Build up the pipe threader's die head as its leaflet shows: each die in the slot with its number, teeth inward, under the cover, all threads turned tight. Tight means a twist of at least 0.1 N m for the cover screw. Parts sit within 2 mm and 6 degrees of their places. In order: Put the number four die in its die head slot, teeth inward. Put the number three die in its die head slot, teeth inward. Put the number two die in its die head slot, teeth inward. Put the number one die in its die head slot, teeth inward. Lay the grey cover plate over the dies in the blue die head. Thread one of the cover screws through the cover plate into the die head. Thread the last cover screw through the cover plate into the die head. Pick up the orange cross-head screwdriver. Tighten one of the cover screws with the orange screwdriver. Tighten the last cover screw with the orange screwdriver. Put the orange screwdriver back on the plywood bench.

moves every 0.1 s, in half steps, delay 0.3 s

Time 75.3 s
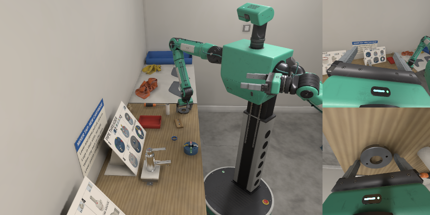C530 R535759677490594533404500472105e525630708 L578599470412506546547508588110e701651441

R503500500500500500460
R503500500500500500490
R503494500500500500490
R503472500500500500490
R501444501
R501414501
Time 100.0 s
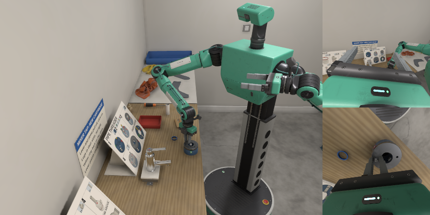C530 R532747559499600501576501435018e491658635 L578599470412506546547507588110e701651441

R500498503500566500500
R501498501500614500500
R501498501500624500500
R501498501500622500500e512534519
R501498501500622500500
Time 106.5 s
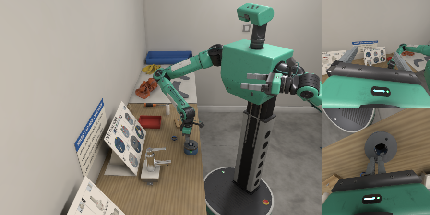C530 R532747559500600500462500408010e495666640 L578599470412506546547507588110e701651441

R503498503501620499500e519530513
R503498503500620500500
R503498503500622500500
R503498503501622499500
R503498503501622499500e524532509
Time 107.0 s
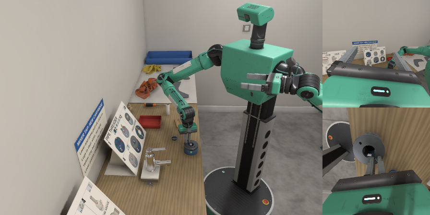C530 R532747559500600500400500495010e500676645 L578599470412506546547507588110e701651441

R503498503500620500500
R501498501500620500500
R501498501500620500500
R501498501499622499500e531538508
R501498501500622500500
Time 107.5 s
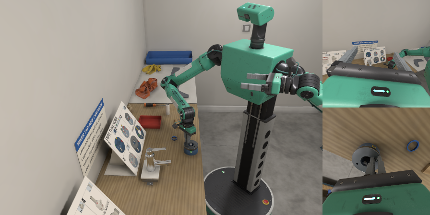C530 R532747559500600500452500588010e507685648 L578599470412506546547507588110e701651441

R501498501500614500500
R501498501500572500500
hold
hold
hold
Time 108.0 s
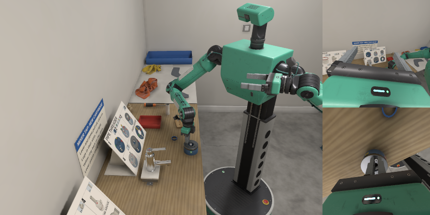C530 R532747559500600500553500585010e517696651 L578599470412506546547507588110e701651441

R501498501499450499510
R501496501497400500508e463460495
R503496503499380501500
R501498504500378500500
R500500503500378500500
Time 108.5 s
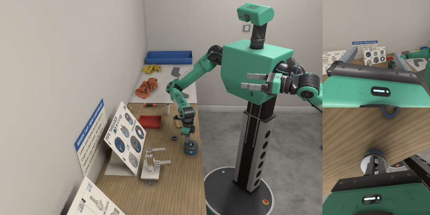C530 R532747559500600500535500594019e517696651 L578599470412506546547507588110e701651441

R500498500500380500500e465460485
R501498501500378500500
R500498503500378500500
R501498504499380499500
R500498503499378499500e473462484
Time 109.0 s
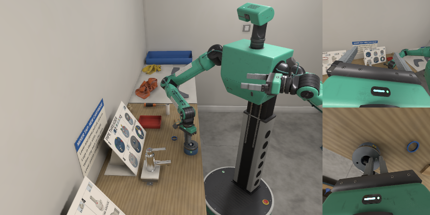C530 R532747559500600500431500572018e507685648 L578599470412506546547507588110e701651441

R501498501500378500500
R501498501499378501500
R503498503500378500500
R500500503500378500500e480464480
R501500501499378499500
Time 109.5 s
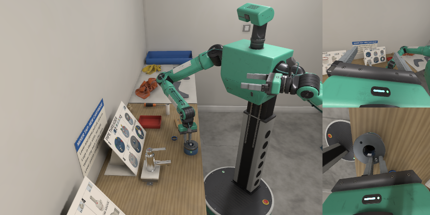C530 R532747559500600501405501470018e500675645 L578599470412506546547508588110e701651441

R501498501499378499500
R500498503499378501500
R500498503499380501500e483462478
R501498501500378500500
R501498501499378499500
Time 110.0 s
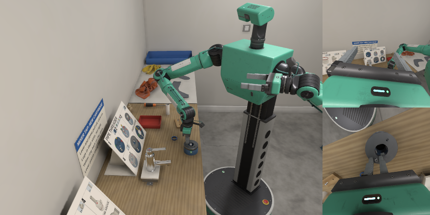C530 R532747559500600501486501401018e495666640 L578599470412506546547507588110e701651441

R500498503499378499500
R500498503499378501500
R501498501499380501500e488460471
R501498501500394500482
R500498503500478500500
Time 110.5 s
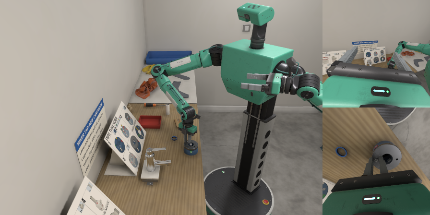C530 R532747559500600500583500444018e491657635 L578599470412506546547507588110e701651441

R501500501500568500500
R501500501500614500500
R501500501500622500500
R501500501500624500500
R501498501500622500500
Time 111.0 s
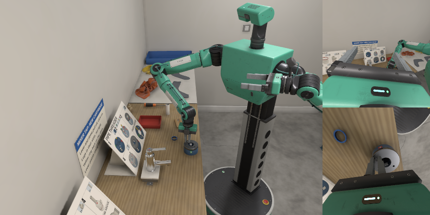C530 R532747559499600501592501462009e490653632 L578599470412506546547507588110e701651441

R501498501500622500500e513532521
R501498501500622500500
R501498501500624500500
R503498503500622500500
R503498503500622500500e515530516
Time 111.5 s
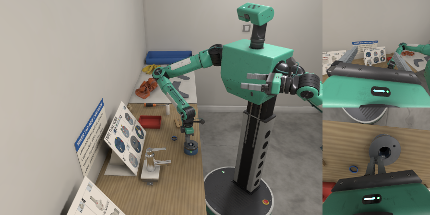C530 R532747559500600501506501400009e494663638 L578599470412506546547507588110e701651441

R503498503500622500500
R503498503500620500500
R503498503500620500500
R503498503499620499500
R503498503499622499500e522532513
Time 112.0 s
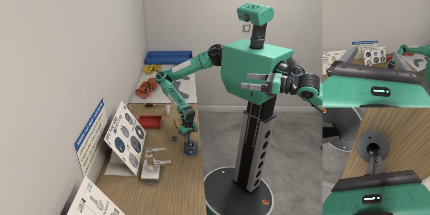C530 R532747559500600500412500452009e498672643 L578599470412506546547507588110e701651441

R503498503501622499500
R503498503501622499500
R501498501501622499500
R501498501500622500500e528534510
R501498501500622500500
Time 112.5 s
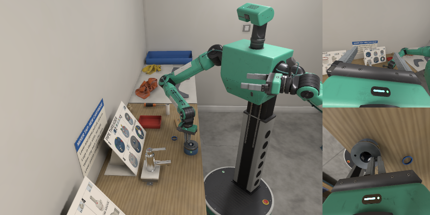C530 R532747559500600500418500557010e504681647 L578599470412506546547507588110e701651441

R501498501500622500500
R501498501500622500500
R501498501500612500500e534536505
R501498501500572500500
R501498501500526500500
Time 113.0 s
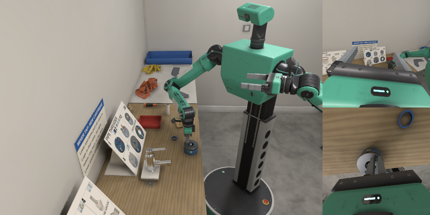C530 R532747559500600500517500599010e513691650 L578599470412506546547507588110e701651441

hold
hold
R501498501499500501512
hold
hold
hold
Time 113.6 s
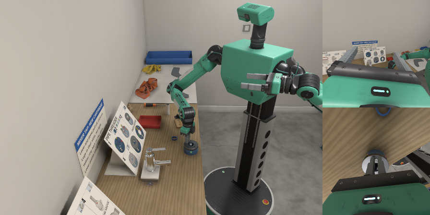C530 R532747559500600500557500582010e518696651 L578599470412506546547507588110e701651441

R500496506499498499500
R499476517499490501500
R495456534496476504503
R488460559489454515500
R482476580483432526500
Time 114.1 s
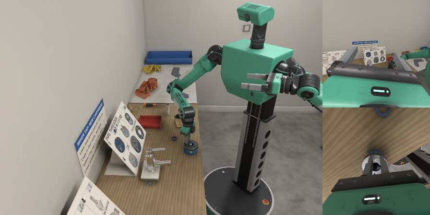C530 R532746559500600499556501583022e517696651 L578599470412506546547507588110e701651441

R482490588487422533500
R482496585494420535505e494412599
R484498581507418532500
R487498579517418525500
R488498580524418521500
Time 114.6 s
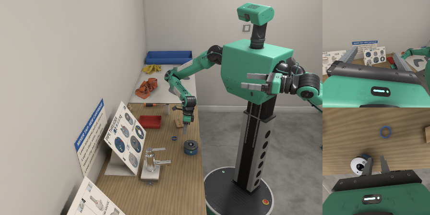C530 R528739577483597485504516599030e514682672 L578599470412506546547508588110e701651441

R489498582527418519504
R489500582530418516500
R489500582532418515500
R491500580533418511500
R491500583534418505500
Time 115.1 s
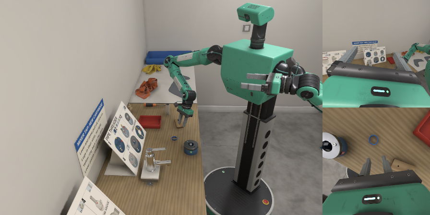C530 R524739598474596486432493573034e514661690 L578599470412506546547507588110e701651441

R493500583530420492500
R496502586528420480500
R497508588523422472500
R496516583513428470500
R498530561506444476500
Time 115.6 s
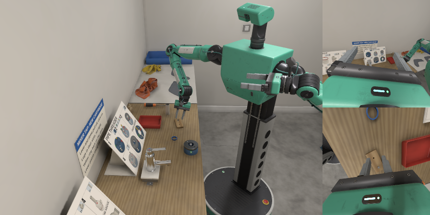C530 R522739620480598496402480503034e519642701 L578599470412506546547507588110e701651441

R499540538502462487500
R502534517500480494500
R501520504
R501510499
R503504500
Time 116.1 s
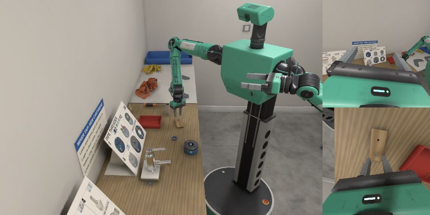C530 R521746636501600500411501454034e523631707 L578599470412506546547508588110e701651441

hold
R501500501
hold
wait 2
R500512500500500503490
R500526500
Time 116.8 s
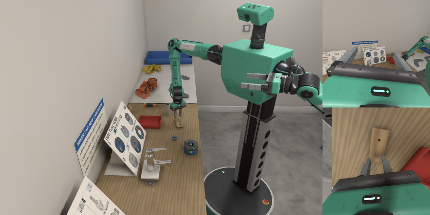C530 R521749636501600500412501453034e523633706 L578599470412507546547507588110e701651441

R501530501
R501522501
R501512501
R503504500
R503502500
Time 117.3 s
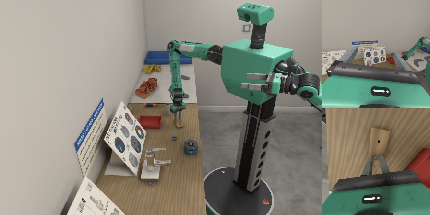C530 R521754636500600500412500453024e522636705 L578599470412507546547507588110e701651441

hold
hold
hold
R501498501500500500476
hold
hold
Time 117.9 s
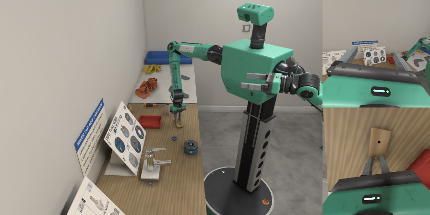C530 R521755636500600500412500453024e521637704 L578599470412506546547507588110e701651441

hold
R501482501500496503500
R500454500501488504500
R500422494502472514500
R498398483505452530500
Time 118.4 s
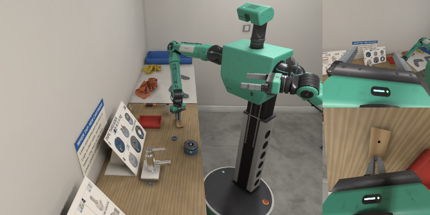C530 R521755636500600500412500452010e521637704 L578599470412506546547507588110e701651441

R504402456508434539500
R510428421508424536500
R518460393507418526500
R524484382506412513500e452592443
R527496383508410506500
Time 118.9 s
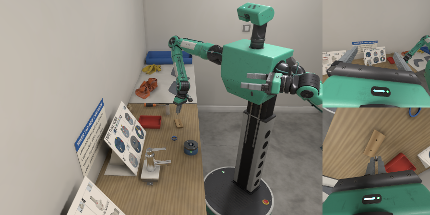C530 R521734629478598500440486421010e524629707 L578599470412506546547508588110e701651441

R528500384510410505500
R531500387510410505500
R530498388509410508500
R531498390509410508500
R531498387511410509500
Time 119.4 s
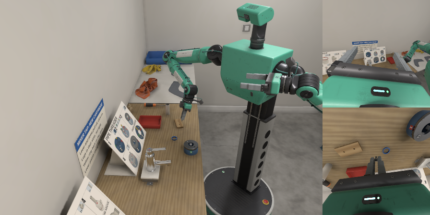C530 R527731598474596487517491402010e513651692 L577599470412507546547507588110e701651441

R531500387514412507500
R534500387520414498500
R535504392528420489500
R533510399534430484500
R527522422531446486500
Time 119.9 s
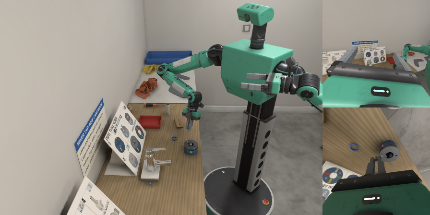C530 R535731568483596480584504446010e501667663 L578599470412507546547507588110e701651441

R519536452519464491500
R510540481507480496500
R503528497500492497500
R498514504499498499500
R498506504
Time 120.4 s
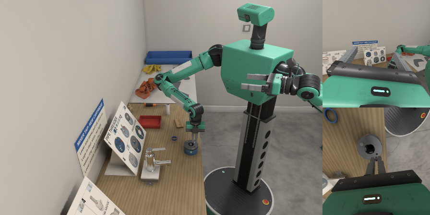C530 R542737546499600500600501494010e496670628 L578600469412506546547507588110e701651441

R501502501
R501500501
hold
hold
hold
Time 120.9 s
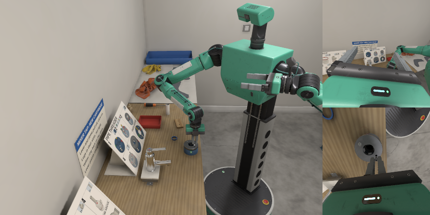C530 R542740546500600500600500496010e497671627 L578599470412506546547507588110e701651441

hold
hold
R500500503
hold
hold
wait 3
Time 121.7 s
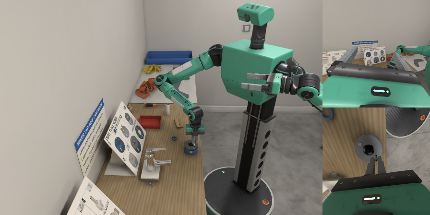C530 R542740546500600500600500496010e497671627 L578599470412506546547507588110e701651441

hold
R500500503
R500506503
R501510501
R503510503
R501508504
R500508506
R500508503
R500508503
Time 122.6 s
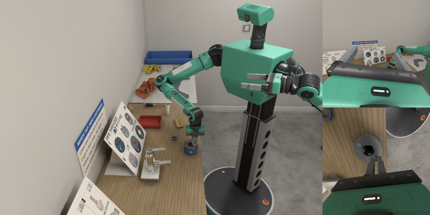C530 R542742546500600500600500496010e497672627 L578599470412506546547507588110e701651441

R500508503
R500508503
R500508503
R501506501
R501504501501500501500
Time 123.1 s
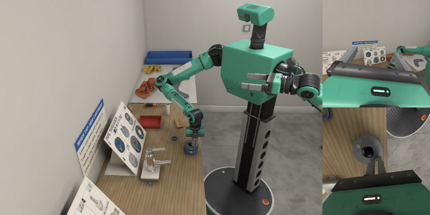C530 R542745547500600500600500496010e497673627 L578599470412506546547507588110e701651441

R500502503
R500500503
hold
hold
R500500503500548500500
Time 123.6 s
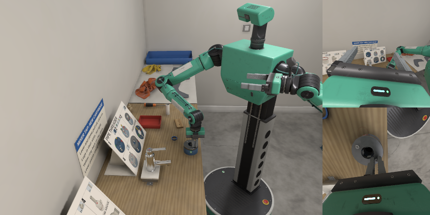C530 R542746547500600500600500496010e498674626 L578599470412506546547507588110e701651441

R500502503500598500500
R500502503500618500500
R500502503500620500500
R500502503500622500500
R500500503500622500500
R500500503500620500500
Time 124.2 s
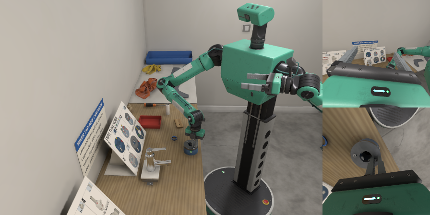C530 R542746547500600500583500444010e501679629 L578599470412506546547507588110e701651441

R499500501500620500500
R499500501500622500500
R500500503500622500500
R500500503500620500500
R500500503500620500500
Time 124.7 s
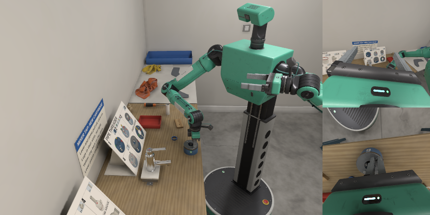C530 R542747547500600500487500401010e509690634 L578599470412506546547507588110e701651441

R500500503500620500500
R500500503501620499500
R500500503501620499500
R499500501500620500500
R499500501500620500500
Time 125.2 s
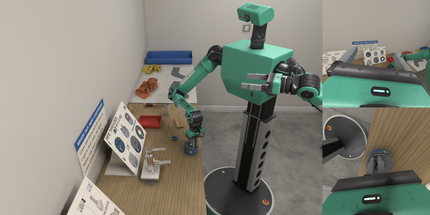C530 R542747547500600500405500468010e521702637 L578599470412506546547507588110e701651441

R499500501500620500500
R499500501500620500500
R499500501500618500500
R499500501499618501500
R499500501499620501500
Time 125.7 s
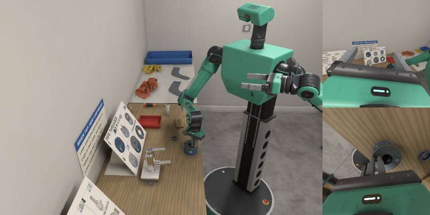C530 R542747547500600501429500571010e538715636 L578599470412506546547507588110e701651441

R499500501500620500500
R499500501499610499500
R500500503499570501500
R500500503499526501500
hold
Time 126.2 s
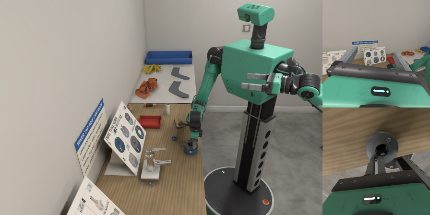C530 R542747547500600501531499595010e562725631 L578599470412506546547507588110e701651441

hold
R501498501500448500510e449488515
R501496501500398500509
R500496503500378500500
R501498501500376500500
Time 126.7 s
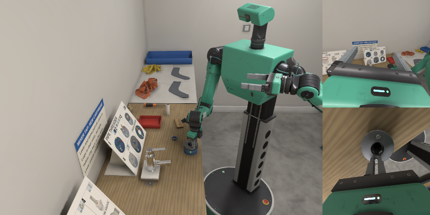C530 R542747547500600500559500580010e571726628 L578599470412506546547507588110e701651441

R503498503500378500500
R503498503499378499500
R501498501499380499500e410454510
R500498503499378499500
R500498503500378500500
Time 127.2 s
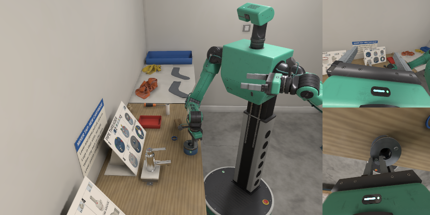C530 R542746547499600501461499592019e547719635 L578599470412506546547507588110e701651441

R501498504500378500500
R503498503500380500500
R500498503499380499500
R500498503499380499500
R500500503500378500500
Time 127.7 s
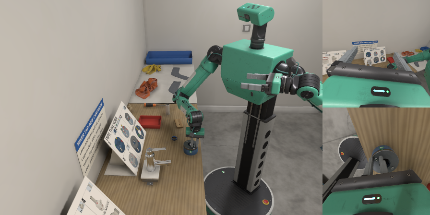C530 R542746547499600501400499505019e526706637 L578599470412506546547507588110e701651441

R501498501500380500500
R501498501500380500500
R500498503500378500500
R501498504500380500500
R501498504499378499500
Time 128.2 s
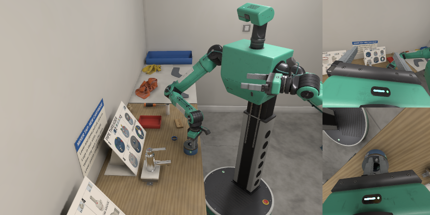C530 R542746547499600500451500413019e512694634 L578599470412506546547507588110e701651441

R500498503499378499500
R500498503499378499500
R501498501500378500500
R501498501500378500500
R501498501499394499481
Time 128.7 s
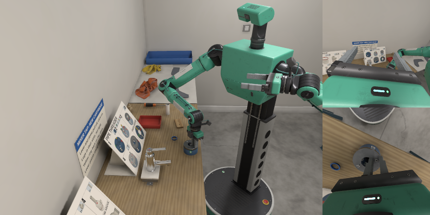C530 R542746547500600500557500418019e503682631 L578599470412506546547507588110e701651441

R500498503499478499500
R500498503500568500500
R503498503500612500500
R503498503500622500500
R501498504500622500500
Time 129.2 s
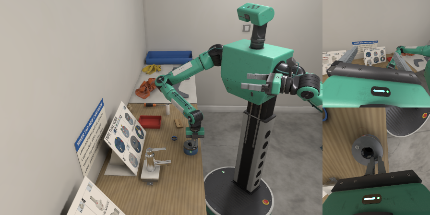C530 R541746546500600500599500487010e498673627 L578599470412506546547507588110e701651441

R501498504500622500500
R501498504500622500500
R500498503501624499500
R500498503501624499500
R500498503500624500500
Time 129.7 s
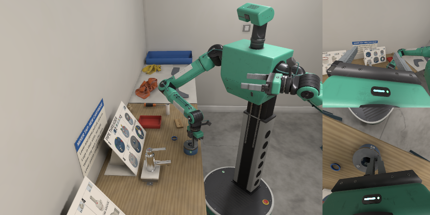C530 R542746546500600500536500407010e504684632 L578599470412506546547507588110e701651441

R501498504500620500500
R501498504500622500500
R501498504501622499500
R501498504501620499500
R501498504501620499500e564552502
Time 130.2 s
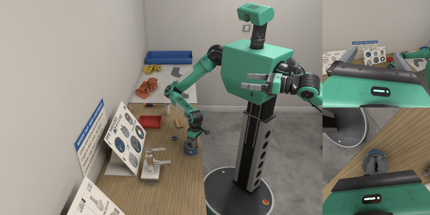C530 R542746546500600500431500428010e514696635 L578599470412506546547507588110e701651441

R501498504500622500500
R501498504500624500500
R501498501500624500500
R501498501500620500500
R501498501499622499500
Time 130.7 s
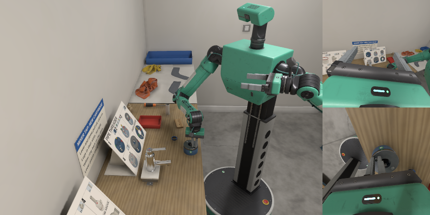C530 R542746547500600500405500530010e529709637 L578599470412506546547507588110e701651441

R501498501499622499500
R501498501499620499500
R501498501499622499500e592530472
R501498501499614499500
R501498501500572500500
